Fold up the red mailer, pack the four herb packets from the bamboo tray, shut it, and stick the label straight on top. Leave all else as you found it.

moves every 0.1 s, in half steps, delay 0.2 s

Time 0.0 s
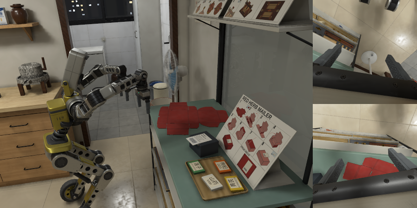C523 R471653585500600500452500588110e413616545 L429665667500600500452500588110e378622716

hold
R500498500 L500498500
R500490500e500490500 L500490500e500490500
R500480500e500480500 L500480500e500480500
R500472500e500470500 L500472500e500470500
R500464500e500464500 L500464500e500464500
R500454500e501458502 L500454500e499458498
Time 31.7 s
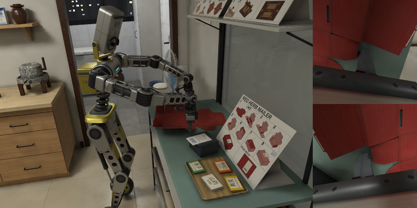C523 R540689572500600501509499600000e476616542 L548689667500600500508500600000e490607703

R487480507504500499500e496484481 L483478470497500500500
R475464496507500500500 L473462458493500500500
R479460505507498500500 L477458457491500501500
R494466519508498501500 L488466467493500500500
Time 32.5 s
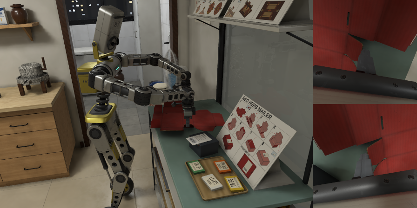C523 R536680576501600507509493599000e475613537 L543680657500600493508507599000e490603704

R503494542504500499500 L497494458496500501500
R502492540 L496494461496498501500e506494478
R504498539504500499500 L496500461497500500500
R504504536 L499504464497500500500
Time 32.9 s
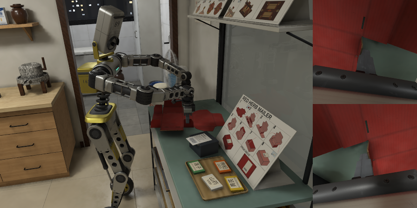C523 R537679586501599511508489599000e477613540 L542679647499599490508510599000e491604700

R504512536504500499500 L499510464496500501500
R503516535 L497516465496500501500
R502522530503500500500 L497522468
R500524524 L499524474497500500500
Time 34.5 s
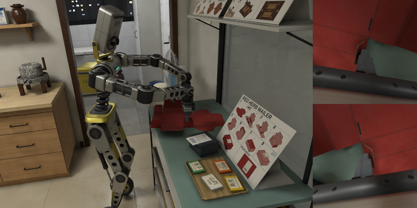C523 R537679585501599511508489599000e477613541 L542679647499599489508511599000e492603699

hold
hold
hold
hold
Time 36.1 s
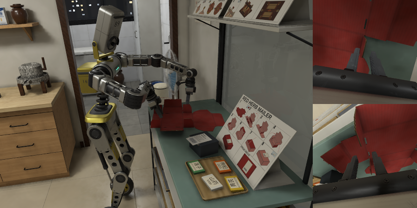C523 R495669592544590498508498600035e465610521 L544672645486599499508502600035e494602687

R467528506497500490500e506526518 L503506490
R488512504499500496500
hold
hold
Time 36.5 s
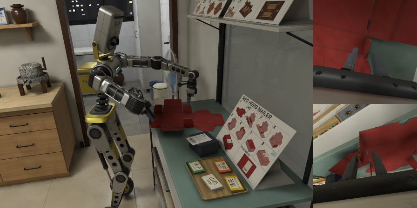C523 R485676594554584496508499600035e466619526 L544673643483599501508500600035e494604680

R515520497 L493534500
R526540496 L488564501
R528546497 L488568501501500502500
R523538498 L493548500
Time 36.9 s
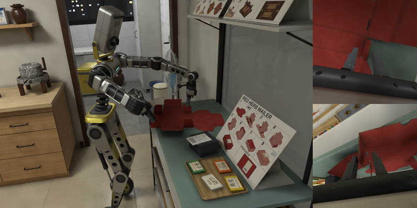C523 R487681594554584496509500600035e465621526 L543680643483599501508500600035e493608680

R513522498 L494526499
hold
hold
R500498500500500500465 L500500500500500500465
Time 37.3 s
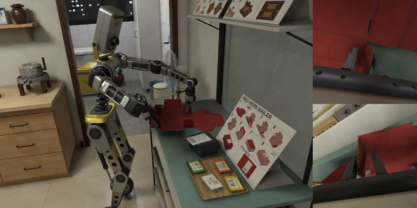C523 R491686594554584496509500600035e464623526 L542687643482598501508500600035e493612678

hold
hold
hold
R501500502500500503500
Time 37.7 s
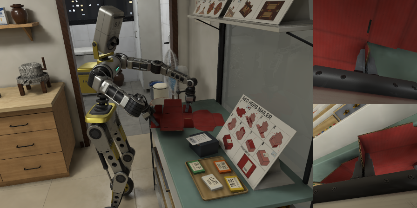C523 R491686593554584496509500600002e464623526 L542687643482598501508500600002e493612678

R503498500502500516500
R506496501502500530500e508472494
R507496500502500538500
R507498500502500538500
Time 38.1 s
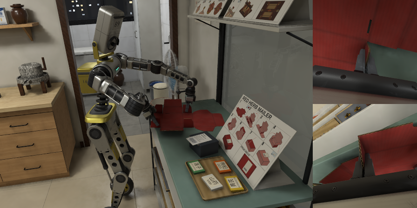C523 R491685593544590496508500600002e465620525 L542687643482598502508500600002e493612678

R507498500505502538500
R507498500504502539500
R509500499504500539500
R509500499502500538500
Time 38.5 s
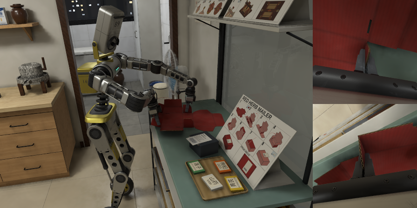C523 R493684593516599499508500600002e467615525 L542687643483598502508500600002e493612678

R507500500502502538500
R507500500504502539500e517498524
R507502500504500539500
R507502500502500538500
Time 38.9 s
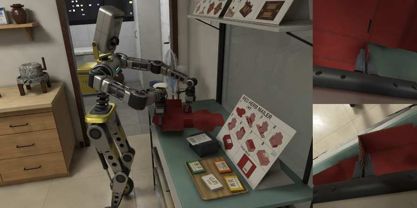C523 R495684593487599502508499600002e470615529 L542687643483598502508500600002e493612678

R507502500502500538500
R507502500502500538500
R507504500502500538500
R507506500504500539500
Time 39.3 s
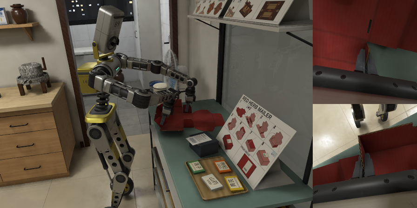C523 R497684593460591504508500600002e474617537 L542687643482598502508500600002e493612678

R507506500504500539500
R507506500503500535533
R503504500501500522500
R501502502
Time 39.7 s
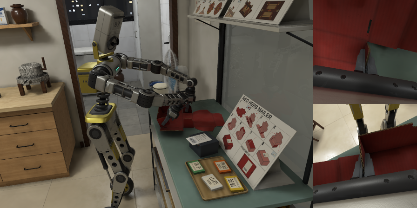C523 R498685593435576506508499600005e478621550 L542687643482598501508500600002e493612678

R502500499
hold
hold
hold
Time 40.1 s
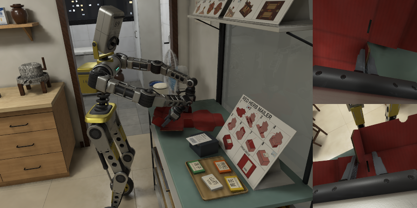C523 R498685593433574506508500600035e478622552 L542687643482598501508500600002e493612678

R512456499
R523418498503496498500
R528420497520478493500e513454493
R526442499537458490500e509456496
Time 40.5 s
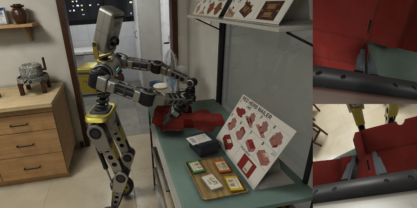C523 R501676593434575506507499600035e479618551 L542687643482598501508500600002e493612678

R523458498545444487500e508462497
R523468498548438485500e505474497 L500500500500500497500
R523474498547438486500 L500498500500500486500e501478543
R525478497542440487500 L498494501497500472500
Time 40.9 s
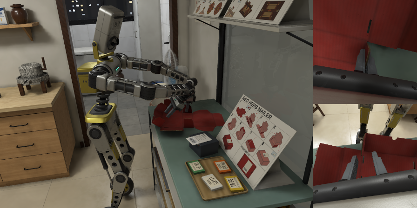C523 R506666592439579505468469590035e481610550 L542687643483599501508500600002e493611679

R529480499542438487500 L495494503497500465500
R532484499544434486500 L494492502498500462500
R535490497546430485500 L493492500496502461500
R538494498544428486500 L493494500497502458500
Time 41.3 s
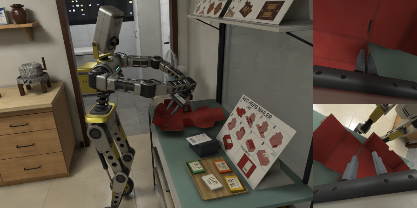C523 R512661592445583505430451551035e482608551 L541685643507600500507499600002e493604694

R539498496541428485500 L491494501497500458500e493472535
R538502498540426484500 L490494500496500461500
R536508496540426484500 L494496499496500471500
R538512498538424485500e504492522 L499500498500500486500
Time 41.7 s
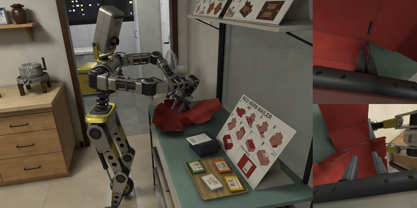C523 R521661591453588504412453491035e483607556 L539684644536593497508500600002e491598702

R536516499536424484500
R533520498533422484500
R529526496531422485500
R529526499531422485500
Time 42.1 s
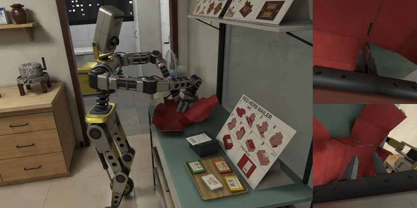C523 R527663591460591504426470440035e483606560 L539684643541591497508500600002e491598703

R526528499530420486500
R523532498527420486500
R516526498519442489500 L500500500
R507510500508474494500
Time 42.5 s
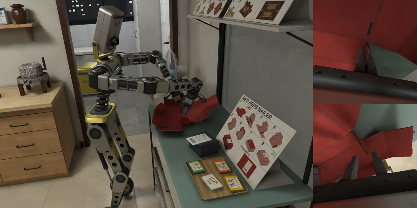C523 R534670590469595503480497402035e484609564 L539684643541591497508500600002e491598703

hold
R502500499
R502500499500500500500
R500500500
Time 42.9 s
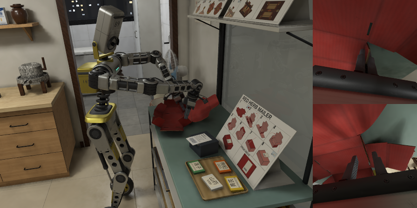C523 R535672590471596503491501400035e483610564 L539683643541591497508500600002e491598703

hold
R496514501499500498500
R491536501
R487550502500500497500e494518482
R486548500
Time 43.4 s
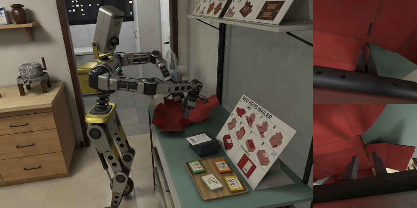C523 R534673590471596503492500400035e483610564 L539683643541591497508500600002e491598703

R490532500
R497514500
R500502500
R500500500500498500465
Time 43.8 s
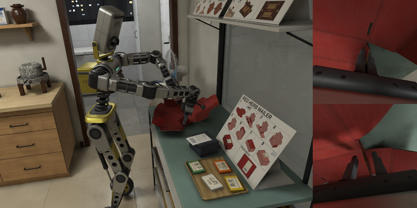C523 R532683590472596503491500400035e482614561 L539684643541591497508500600002e491598703

hold
R500500500500500500500
hold
L503500500499500498533
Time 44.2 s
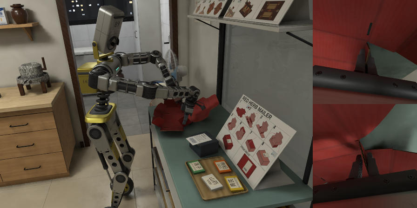C523 R532683590472596503492500400003e482614561 L539684643541591497508500600002e491598703

hold
hold
hold
hold
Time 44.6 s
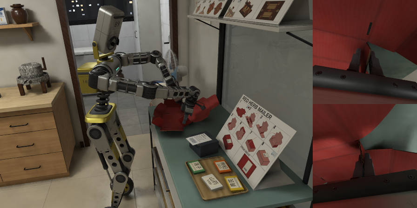C523 R532683590472596503492500400002e482614561 L539684643542591496508500600035e491599703

L481478501501500494500
L452444502499500488504
L427430505498500484500e483458542
L410446508498500484500e484466533
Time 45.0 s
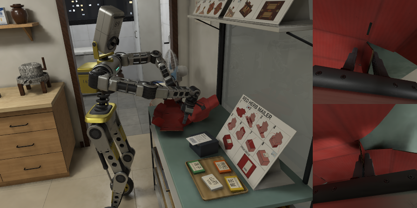C523 R532683590471596503492500400002e482614561 L536680644544590497508500600035e490596707

L400470508500500486500
L396488506500500486500
L397514507501498484500
L407536508500498483500e509554479
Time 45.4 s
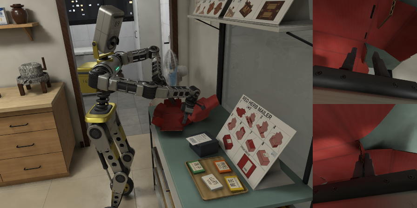C523 R532682590471596503492500400002e482614562 L516670645555584495508500600039e487593713

L434556503498500484500e511564470
L470568502499500488500e503570480
L491556501500500493500e497556490
L498526501e496528498
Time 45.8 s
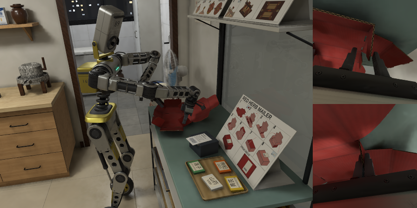C523 R532682590472596503492500400002e482614562 L500677646563577495508500600039e489602709

Le498506501
hold
L500500500500500500461
hold
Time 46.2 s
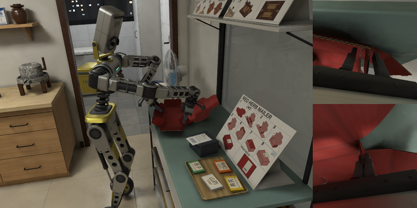C523 R532682590472596503492500400002e482614561 L498684647566575495508500600039e488609708

hold
hold
hold
R498502501499500491500 L503500500501500509500
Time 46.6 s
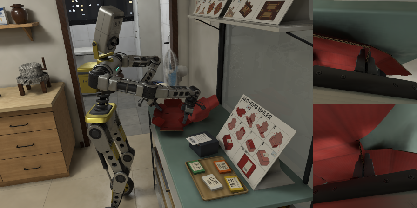C523 R532682590472596503492500400002e482614561 L498684647566575495508500600002e488609708

R496500501498502480500 L508500501503500525500
R493500500499502474500 L510500503504500536500
R493500500500500473500 L508502501504500539500e499456513
R493502500497500472500 L508502501504500539500
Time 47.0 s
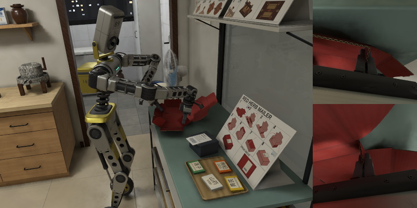C523 R531683590483599501491500400002e480614551 L500684647553585496508500600002e488604711

R493502500497500472500 L508502501504498539500
R494502502499500474500 L507504500504498539500
R494502499499500474500 L507504500504500539500
R494504499499500474500 L507504500504500539500
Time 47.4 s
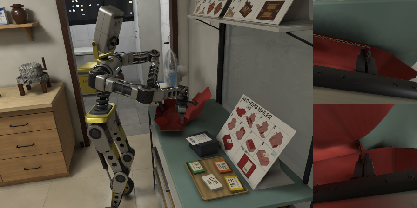C523 R529683590504600500491500400002e477613541 L502684647525597498508500600002e488597712

R494504499497500472500 L507504500505498541500
R493504500497500472500 L506506498505498541500
R494504499499498474500 L507506500504500539500
R494506502499498474500 L506506501504500539500
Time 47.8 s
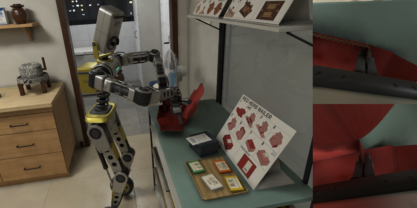C523 R527683590525597498491500400002e473613534 L504685646495600500508500600002e489598709

R494506502499500474500 L504508499505500541500
R493508500497500472500 L502506499502500530500
R493508500497500468500
R493510500498500467500e489516491
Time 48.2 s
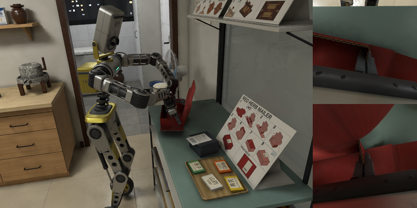C523 R526684591544590496491500400002e471615531 L505686646469595502508500600002e491604703

R493514500498500470500 L500500500500500503528
R496512501498500480500 L500500500
hold
hold
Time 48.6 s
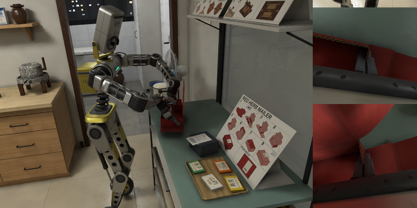C523 R525685591562578495491500400002e469618529 L505686646468595503508500600002e491604702

hold
hold
hold
hold
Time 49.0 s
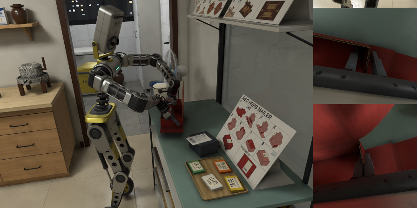C523 R525685591562578495492500400002e468619529 L505686646468595502508500600030e491604702

L507458503497500492500e497466517
L513414508495498486500
L517400520493498483500
L517410537494500485491
L521432561494500485500
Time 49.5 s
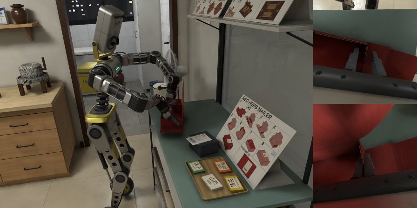C523 R525685591562578495492500400002e468618529 L506674647474597499508503600030e489595709

L522456583494498485490e453472575
L525480593494498485500
L530498597494498485494
L533516594493498483500
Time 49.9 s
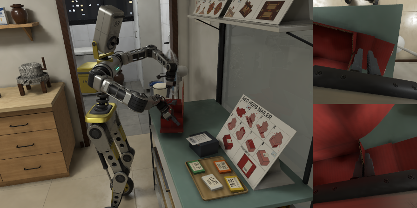C523 R525685591562578495492500400002e468619529 L511661662486599494507507600012e479589726

L534532589494500482495
L529560565496500483500
L524582537494498485500e483530517
L513584511495498486500e495526503
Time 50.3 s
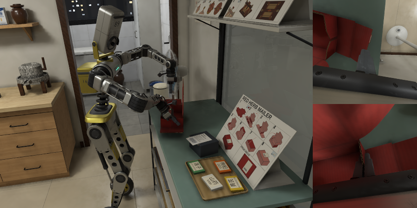C523 R525685591562578495492500400002e468619529 L518666682499599489508511599000e469594737

L504570495496500488500e502520499
L501540492497500492500
hold
hold
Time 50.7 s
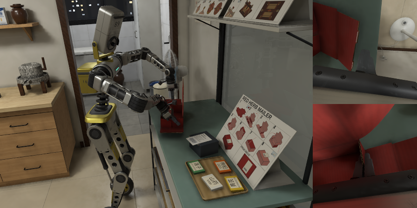C523 R525685591562578495492500400002e469619529 L520682684508599485509514599000e468598737

hold
L497496485
L496488471500498500500
L502478469495498496500
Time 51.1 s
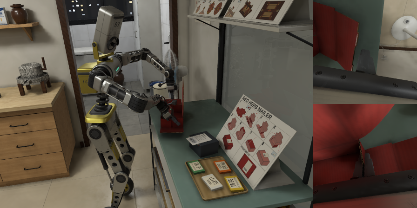C523 R525685591562578495492500400002e468619529 L520682683509598485508514599000e469598737

L510470476489498491500
L510464473483498490500
L507458465480498490500
L506458457478496486500
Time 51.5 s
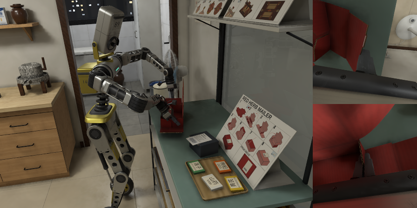C523 R525685591562578494491500400002e469619529 L521676676514596478507521597000e468597738

L505460452477494485500
L506464447480494485500
L508468443481494484520
L508476445486494483500e510496493
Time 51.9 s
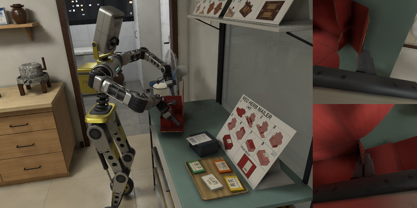C523 R525685591562578494491500400002e469619529 L522667666526590464507536593000e465597740

L505482452491492484540
L506492454496492483525
L506500454498492484520
L505506459498494487500
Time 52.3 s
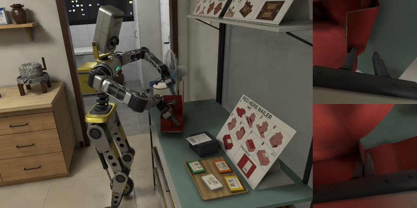C523 R525685591562578494491500400002e468619529 L523663657537583459507542591045e467596739

L505510462499494488508
L502516464504496492500
R500510500 L499518464508500497504
L498526470512500499500e533506464
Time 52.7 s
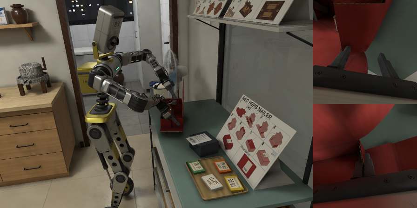C523 R525685591562578495491500400002e469619529 L524664648547579460507542591068e472600734

L499532474514500500492
L500536480522500499500
L501538487529500499492
L500536493533500498500
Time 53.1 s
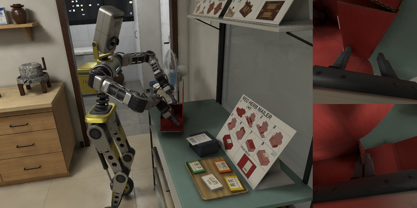C523 R525685591562578495492500400002e469619529 L523671641548582470507531595064e481603724

L500532500536500499492
L500528507538500498500
L500526507538500498494e527496441
L501518512537500500500e524490441
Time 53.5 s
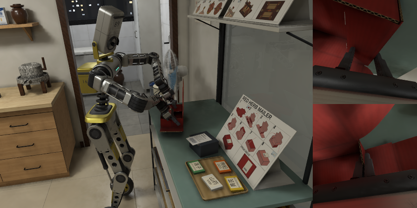C523 R525685591562578495491500400002e469619529 L523677640550586489507508599048e486604714

L500516514537500500496
L502512516538500498493
L502508513535500497490
L503504515522500499490
